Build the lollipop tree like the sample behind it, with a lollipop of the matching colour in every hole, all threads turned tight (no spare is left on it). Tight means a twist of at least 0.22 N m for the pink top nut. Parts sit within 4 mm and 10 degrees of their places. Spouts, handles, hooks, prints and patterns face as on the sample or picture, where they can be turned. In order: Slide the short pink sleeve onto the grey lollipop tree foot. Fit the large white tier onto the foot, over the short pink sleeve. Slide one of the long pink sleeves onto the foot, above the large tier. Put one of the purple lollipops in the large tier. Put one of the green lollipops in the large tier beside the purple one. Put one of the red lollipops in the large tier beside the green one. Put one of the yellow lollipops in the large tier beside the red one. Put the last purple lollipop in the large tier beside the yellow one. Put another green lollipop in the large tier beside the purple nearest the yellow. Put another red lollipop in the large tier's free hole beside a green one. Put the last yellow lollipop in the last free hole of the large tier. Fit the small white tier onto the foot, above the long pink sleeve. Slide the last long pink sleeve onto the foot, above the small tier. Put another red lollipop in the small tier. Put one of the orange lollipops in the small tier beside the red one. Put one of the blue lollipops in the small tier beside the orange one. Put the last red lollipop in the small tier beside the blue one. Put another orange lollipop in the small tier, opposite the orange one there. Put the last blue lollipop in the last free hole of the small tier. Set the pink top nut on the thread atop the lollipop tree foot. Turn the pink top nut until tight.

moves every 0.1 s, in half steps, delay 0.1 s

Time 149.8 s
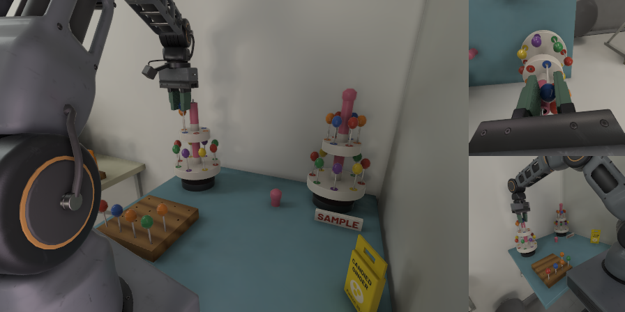C521 R462531423499600499407499536022e455464341

R502510500
R502512500
R500512500
R500510500
R500508502
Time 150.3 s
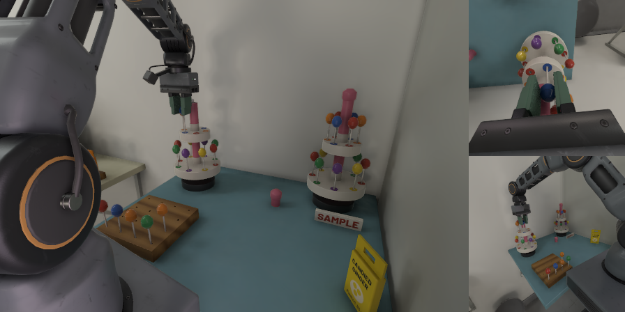C521 R462534423499600499407499536022e456465341

R500508502498500500500
R498504502494500497500
R498502502494500497510
R498502502496500497509
hold
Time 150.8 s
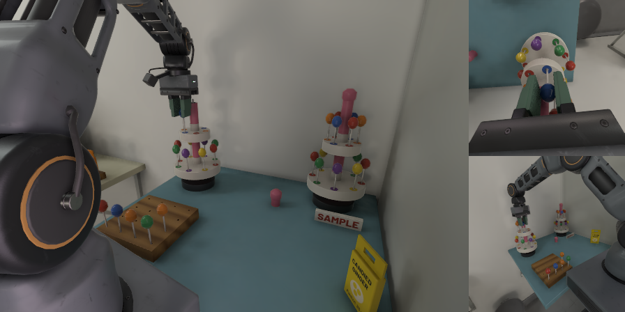C521 R462536424500600496407501536022e455466343

hold
hold
hold
hold
hold
R502482500
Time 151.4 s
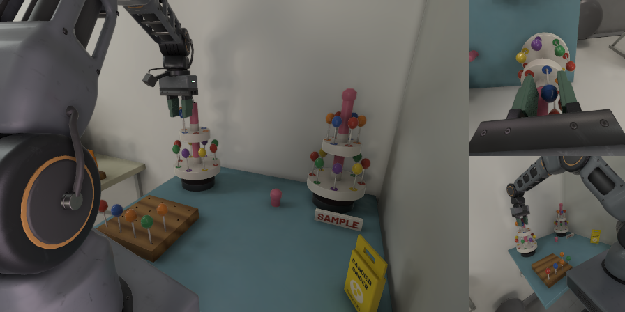C521 R462536424501600495407502536031e455466344

R500466500
R499464496
R495474491
R491502481502500500500
R484528468504500501500
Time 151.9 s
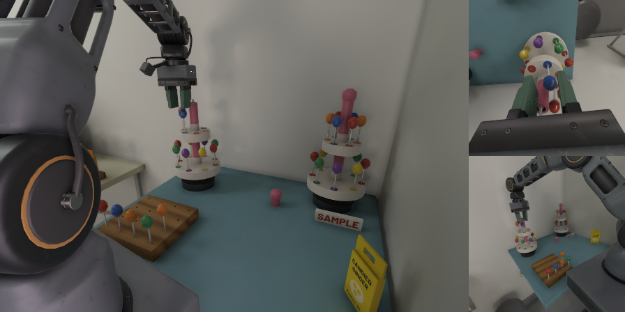C521 R461530422501600496407502536031e455465342

R473544446504500501500
R460550426
R450548408
R447542402
R444540399
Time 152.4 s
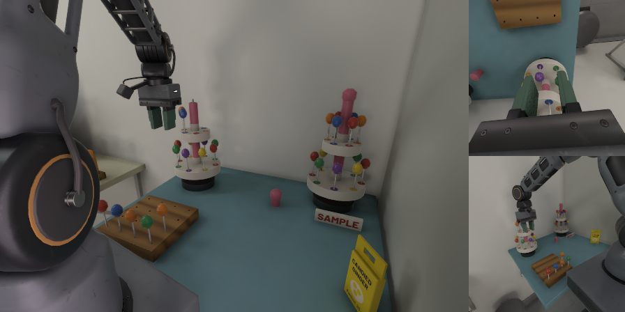C521 R451542404501600498407501536031e452457329

R439540401
R437542402500500502500
R437544402
R439548405500500500500
R440552411
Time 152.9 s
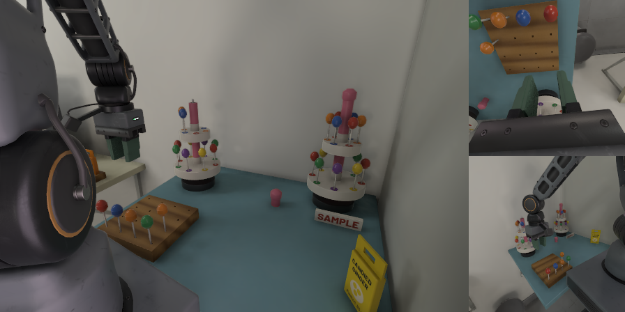C521 R435553377500600499407501536031e448450314

R448560426500500502500
R461564446
R478556469
R491540489500500500500
R498522498
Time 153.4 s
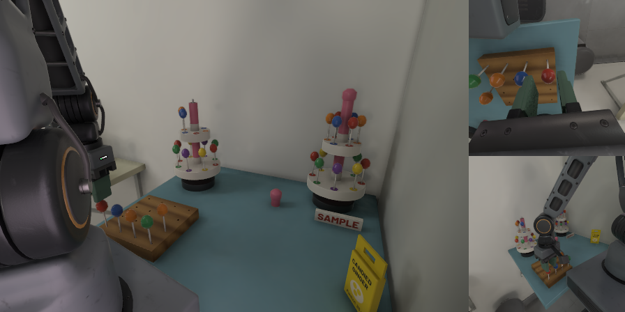C521 R425568362500600499407500536031e443450313

hold
hold
hold
R500512502
R500526502
R500532502
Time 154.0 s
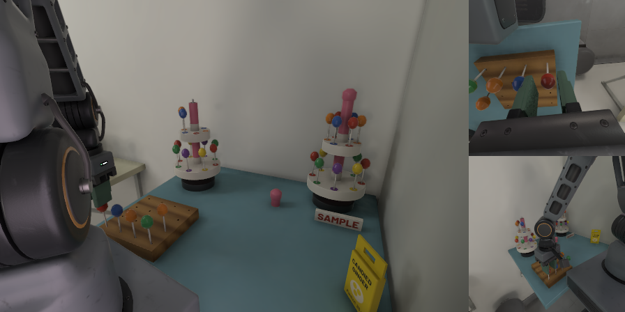C521 R425571362500600499407500536031e442451316

R500526500
R500514498
hold
hold
R502500500500500500485
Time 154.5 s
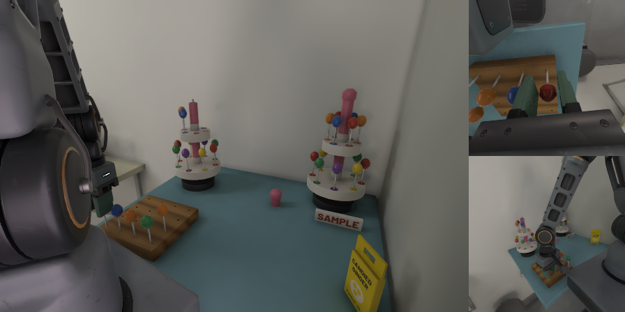C521 R425576362500600500407500536031e440453321

hold
R500500500
hold
hold
hold
hold
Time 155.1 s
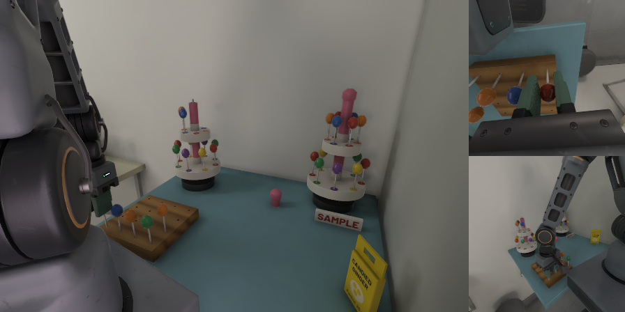C521 R425576362500600499407500536022e440454321

hold
R500480500
R502458502
R507432507500496500500
R514414518500490500500
R533406541500478500500
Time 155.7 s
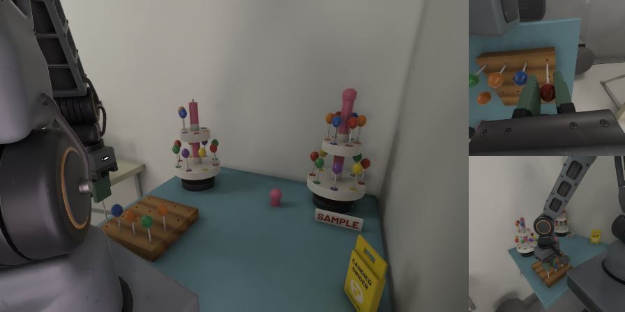C521 R426565363500600500406500534022e443451314

R550410564500466500500
R563422582500458500500
R570432589500454498500
R574440593500454498500
R575444595500454498500
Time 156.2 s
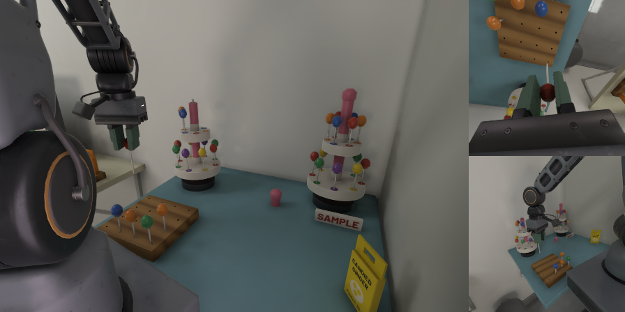C521 R440544382500600500400500500022e449449309

R577448596500456498500
R579452596500456500500
R581458596500456500500
R582464594500458498500
R575474583502462498500
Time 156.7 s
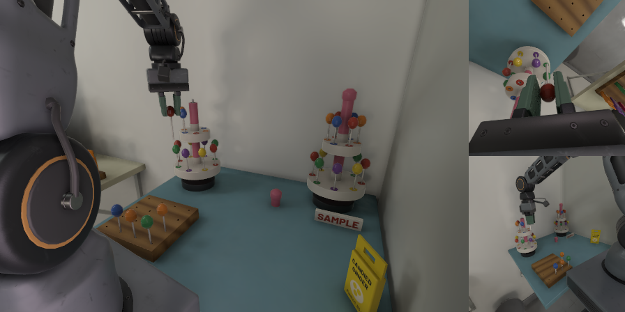C521 R461530408499600499409499460022e454455325

R565486570502468500500
R544500547500480500500
R523512525500490498500
R507510509
hold
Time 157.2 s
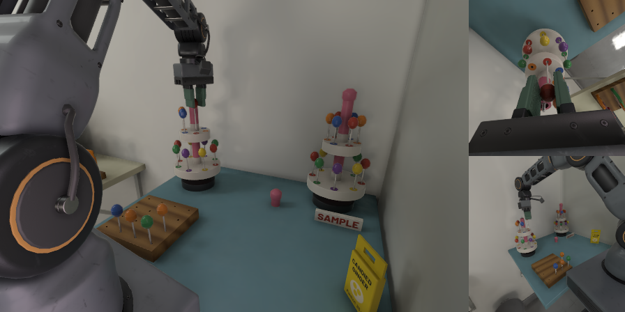C521 R473529421500600499419500442022e459463339

hold
R500502500
R500504498502500502500
R500508498503500505500
R498510498506500503500
R498510498
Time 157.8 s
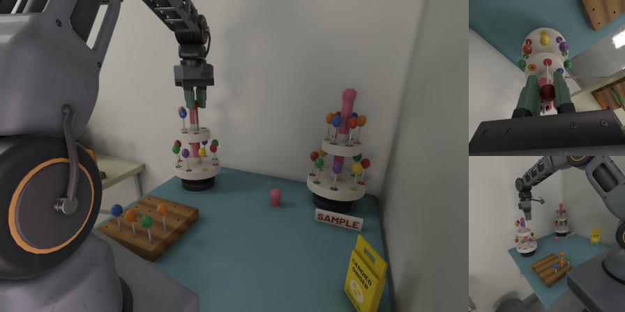C521 R473530421498600501419499442022e460463339

R498510498
R500512500
R500514500
R500512500
R500510500
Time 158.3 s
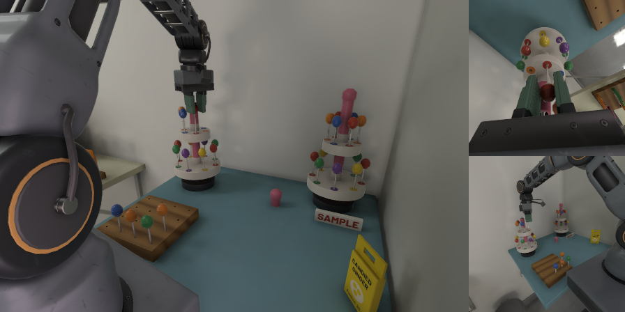C521 R473533421498600502419500442022e459463338

R500510500
R500510500
R500510500502500498500
R498506498503500496500
R496502497503500494510
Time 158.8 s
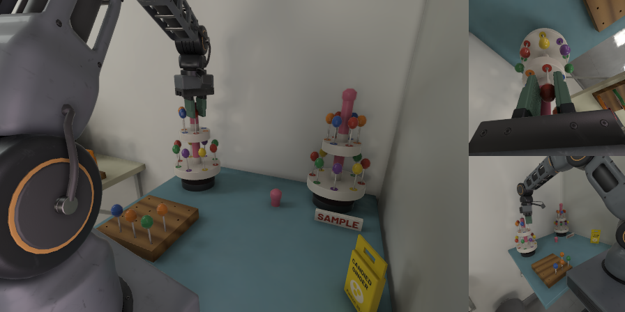C521 R473536421499600503419501442022e459463339

R498500498503500496509
R500500500
hold
hold
hold
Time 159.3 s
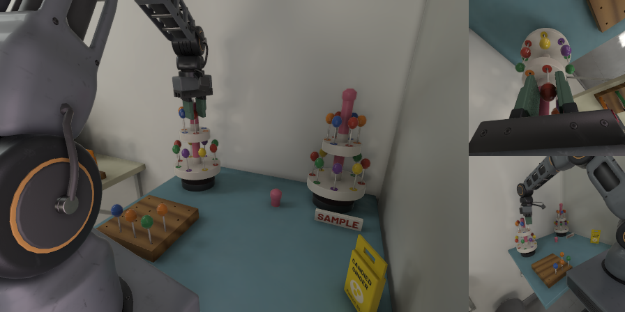C521 R473536420501600505419504442031e459462338

hold
hold
R500480500
R500460498500498500500
R499450492502490500500
R497456481504478503500
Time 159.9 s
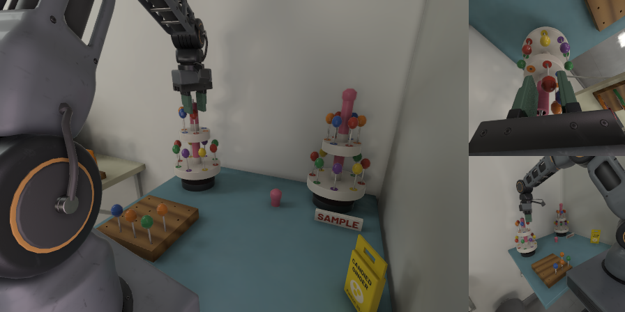C521 R473531420501600505420504440031e459461337

R491480464505458507500
R487506446505438511500
R486534429503426510500
R487552417501422508500
R489564410499422506500
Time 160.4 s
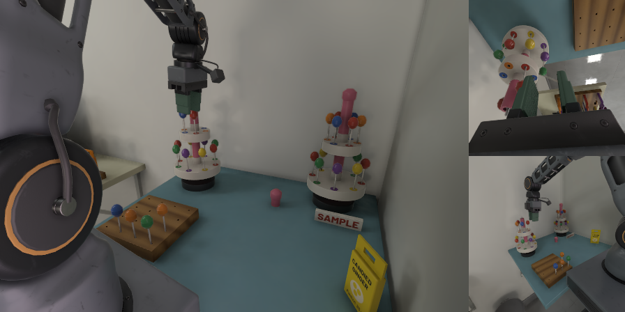C521 R470532407490599506459502409031e458455326

R489570408497424504500
R487574405497428504500
R486574401497430506500
R482570398497432508500
R480570398495434509500
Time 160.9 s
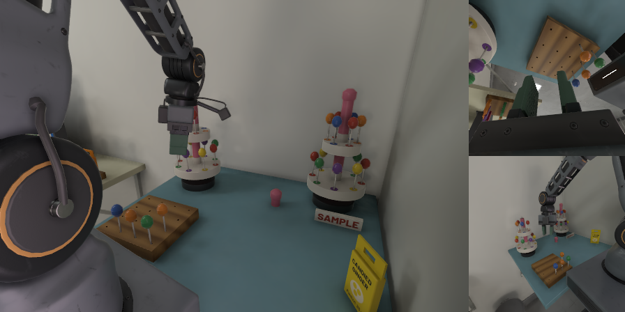C521 R466551380484599496525500403031e457451317

R481572408493442509500
R484570425495454509500
R490560454497472506500
R497546479498488502500
R499526496
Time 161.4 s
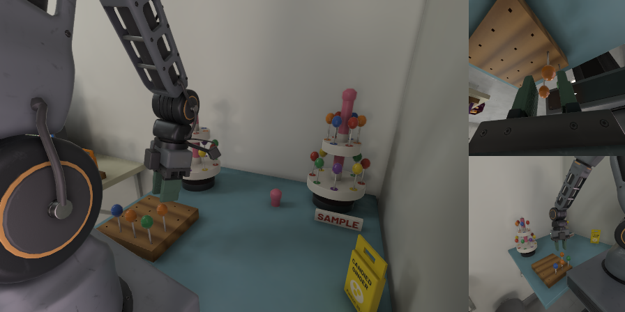C521 R462568361481597485562500422031e458452318

R500508500
R500500500500500500500
hold
R502502500
R502512500
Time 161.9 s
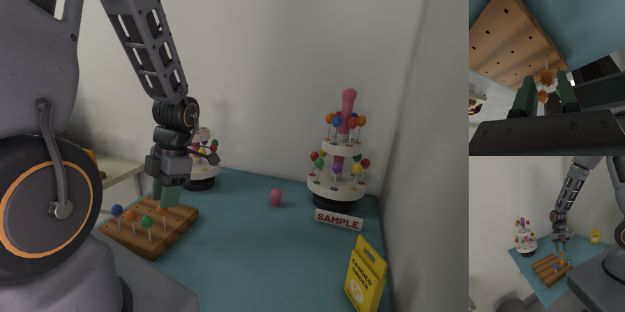C521 R462571361481597484563500422031e459453321

R500524500
R500530500
R500526500
R500516500
hold
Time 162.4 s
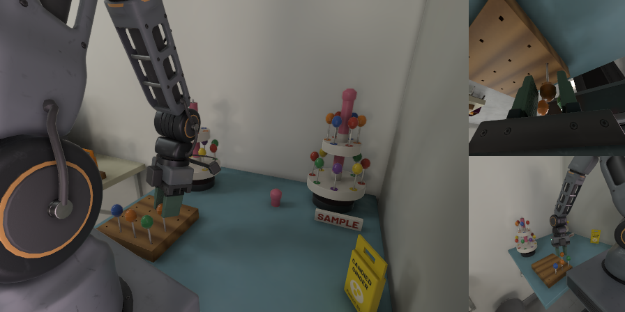C521 R462577361481597484563500422031e460455326

hold
R500498500500500500485
hold
hold
hold
hold
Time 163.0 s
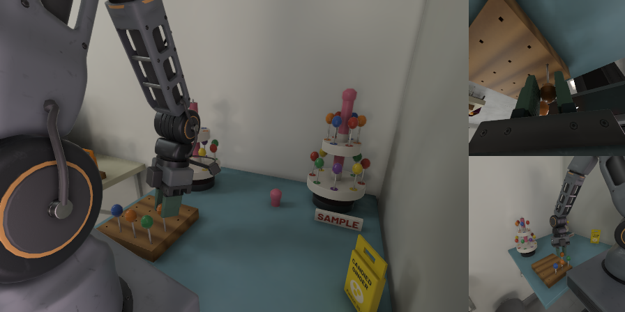C521 R462577361481597484563500422023e460456326

hold
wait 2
R500482500
R502460500
R505434505500504500500
R510416518500508500500
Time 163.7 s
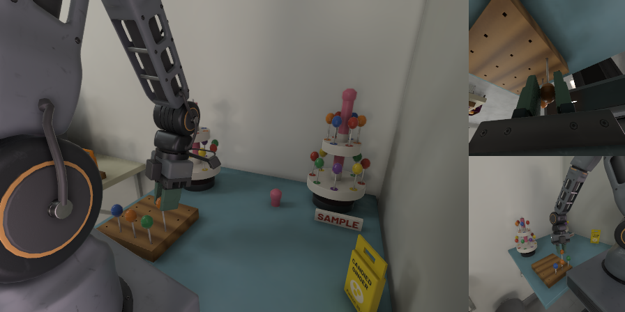C521 R463571361481597485562500422022e460454323

R520408541500520500500
R533410563500532500500
R543416583500534502500
R545424593498530502500
R544430601498524500500
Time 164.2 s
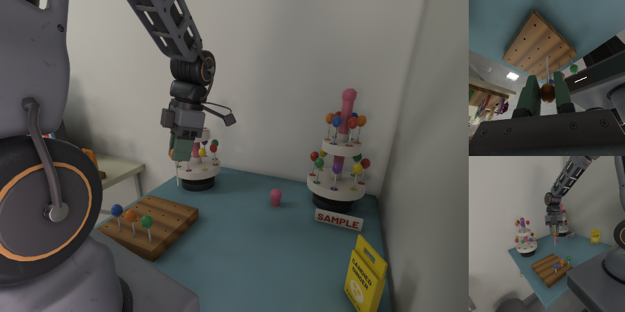C521 R470547376478597489543500410022e459451314

R540436607500520500500
R533442612502520500500
R526448619502520500500
R515456623500520500500
R509464622500522500500
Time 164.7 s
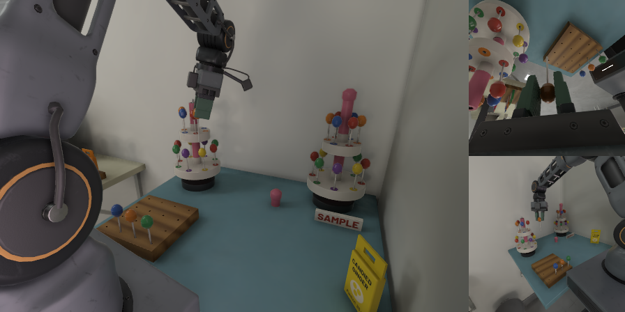C521 R479531406476597493525500403022e464458330

R507478610500520500500
R503492591502516500500
R500510559502510500500
R500520530502506500500
R500516512
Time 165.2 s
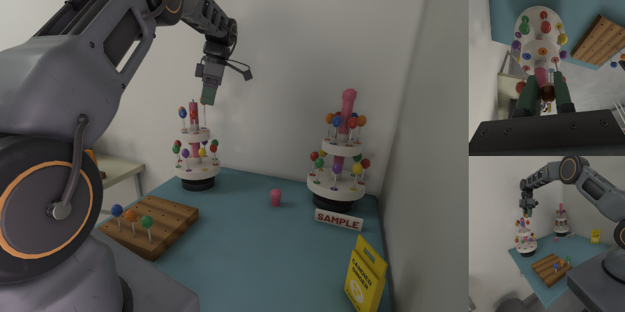C521 R480528429476597497511499401022e468474349

hold
hold
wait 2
R500504500502500500500
R500508498
R500510498502500500500
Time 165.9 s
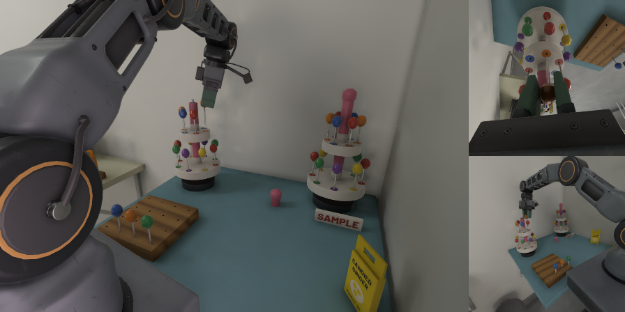C521 R480530430476597498510500401022e468475350

R500512500502500500500
R500512500
R500510500
R500510500
R500512500
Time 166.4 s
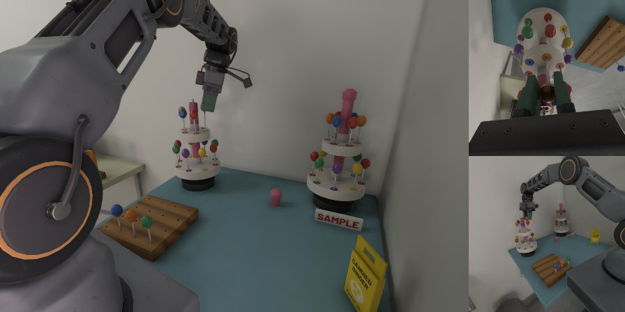C521 R480533430475597499510502401022e468475349

R500512500
R502510500
R502510500502500500500
R502508498
R500504498504500503500
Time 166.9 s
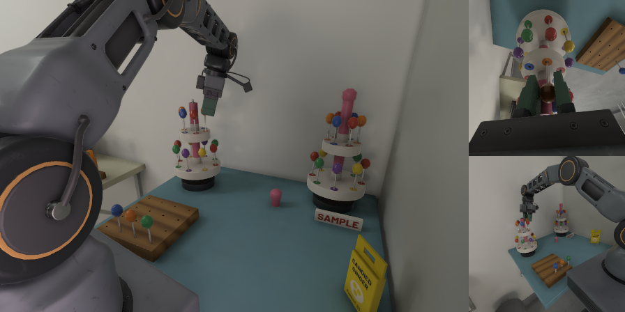C521 R480536430475597500510502401022e468475350

R500502498506500503510
R502502498506500503509
hold
hold
hold
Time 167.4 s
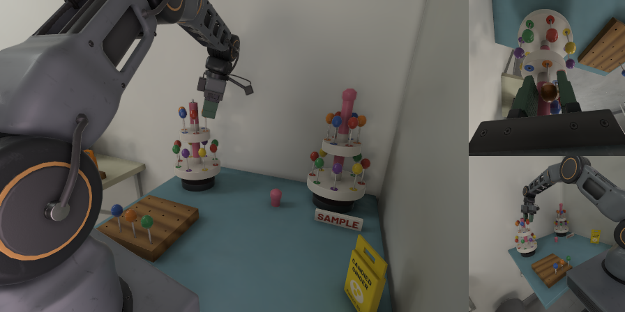C521 R481537429473596503510506401032e469473348

hold
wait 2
R500480500
R498458498
R495440491500502500500
R491434481498506498500
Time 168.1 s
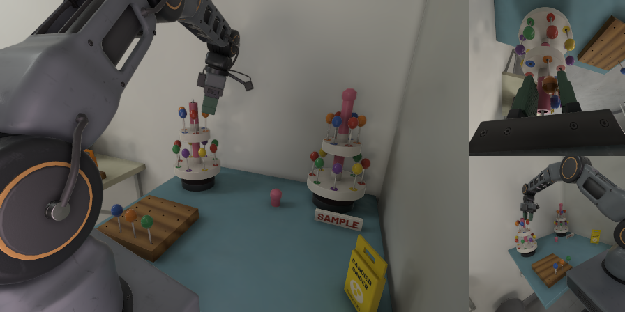C521 R481533429473596503510506401031e469473347

R481456461499514496500
R472490440499522496500
R463526418497528494500
R457550405495530489500
R452562396494528483500
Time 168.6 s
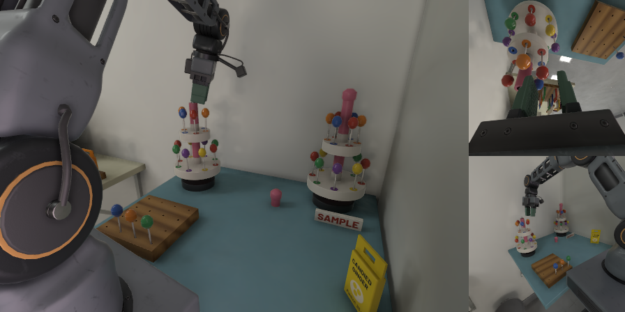C521 R475526416478597506494504400031e463460334

R450564394493524479500
R451566392491520477500
R451566392489518474500
R448564396489518474500
R442564399489518476500
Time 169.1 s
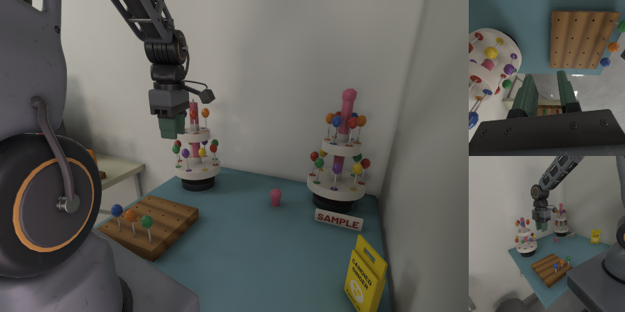C521 R462543388499600503473502404031e454450314

R435564402489518478500
R428562409489518480500
R430562423488518484500
R440562439490516488500
R463556464495510493500
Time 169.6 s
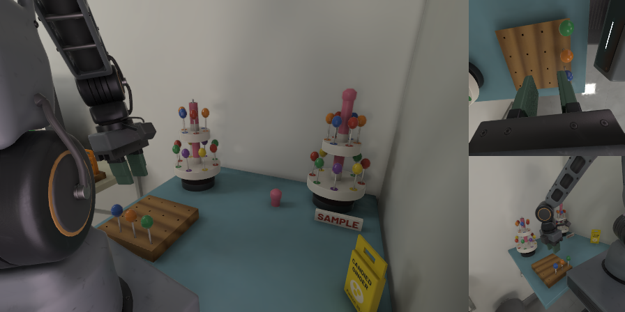C521 R444560363519598492459501409031e447449310

R484544486
R497524495498502502500
R498508500
hold
hold
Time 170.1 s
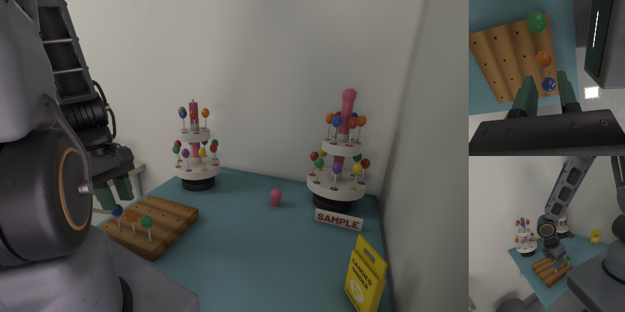C521 R439569358521597488454500411031e443452317

R500512500
R500526500
R500530502
R500526502
R500516498
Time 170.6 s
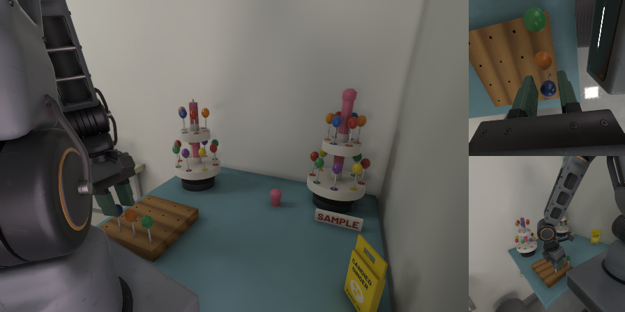C521 R439574358521597488454499411031e442453321

hold
hold
R500500500500500500485
hold
hold
hold
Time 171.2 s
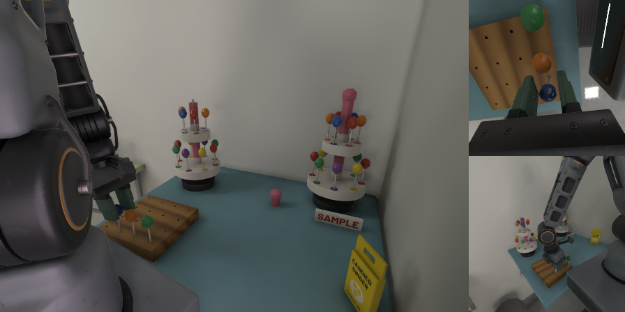C521 R439576358521597488454499411031e441454323

hold
hold
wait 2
R502480500
R502456502
R505430509500498500500
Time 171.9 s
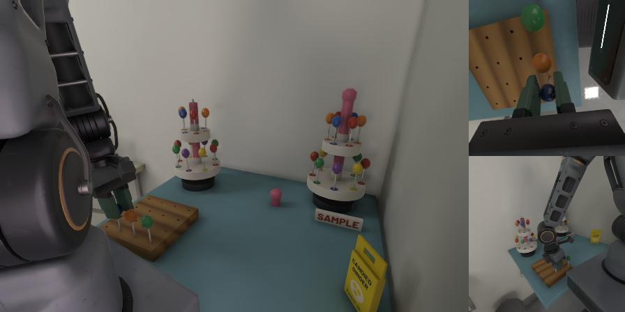C521 R439574358521597488454499411022e442453321

R512410518500494498500
R523398538500488498500
R536396560500480500500
R548402577500476500500
R557410585500476500500
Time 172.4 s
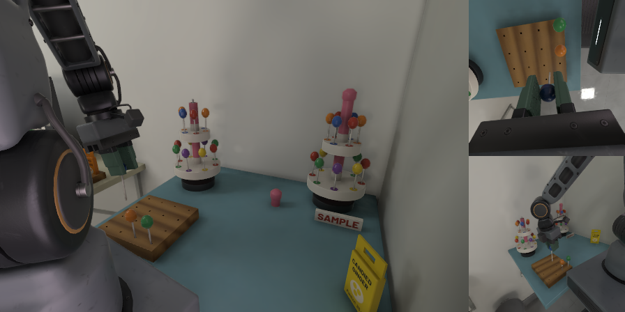C521 R444551366522597491463500407022e448449307

R563416586500478498500
R567418586500482498500
R571420583500488498500
R575422581500490500500
R577424582500492500500
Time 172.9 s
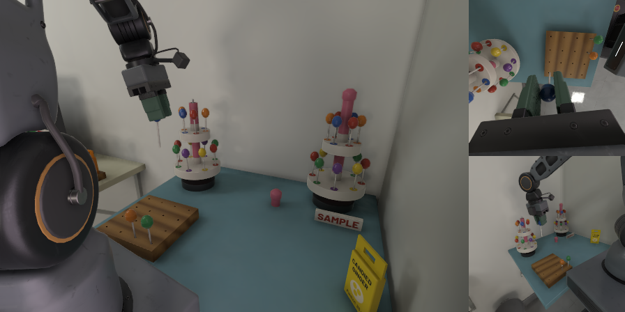C521 R460527389523597494479499402022e451450312

R577428586500494498500
R569434595500488498500
R558444603502480500500
R537464612502468500500
R514486615500460498500
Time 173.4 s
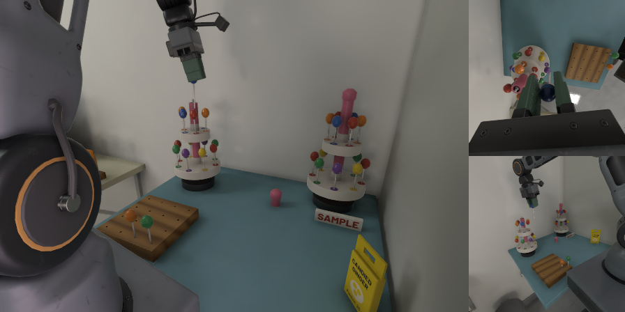C521 R479508413523597497491499400022e456457330

R498520603500460498500
R492552584502464500500
R492580559502474500500
R493596537502484500500
R495584520
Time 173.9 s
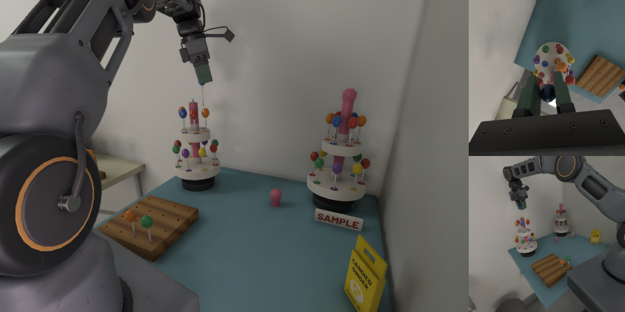C521 R480516437523597505522499403022e458474351

R497556506
R500526500500498500500
R500508500
hold
hold
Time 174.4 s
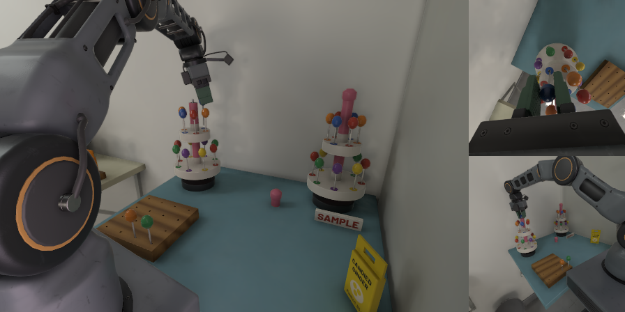C521 R479529439522597506526500403022e458475352

hold
R498504500502500498500
R498510500504500499500
R498510498
R502510498
R502512500
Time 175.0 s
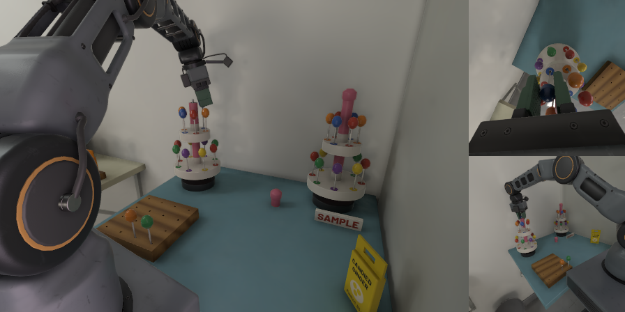C521 R479530439523597508526501404022e458474351

R500512500
R500510500
R500510500
R500512500
R500512500
